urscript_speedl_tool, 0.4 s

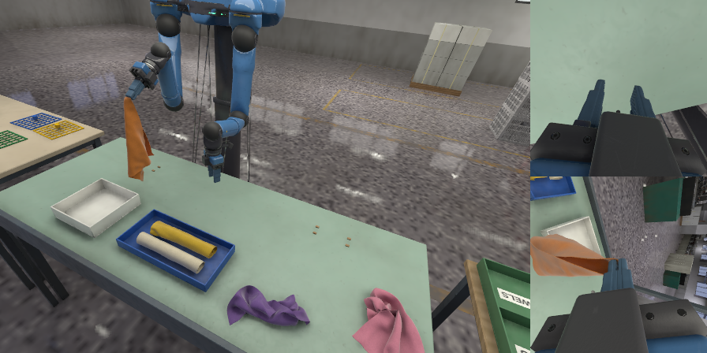R -484 358 976, -35 57 -74, -25 -82 -52, 2. L -173 683 930, 0 100 0, -57 0 82, 40. Base. Camera 824, 5 58 81, 100 -8 0

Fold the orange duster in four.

speedl(in_tool([0.000, 0.000, 0.000, 0.00, 0.00, 0.00]), a=5) # right
rq_move(253) # right
speedl(in_tool([0.032, 0.029, -0.016, -0.21, 0.13, 0.22]), a=5) # left
rq_move(147) # left
set_base([0.000, 0.000, 0.000])
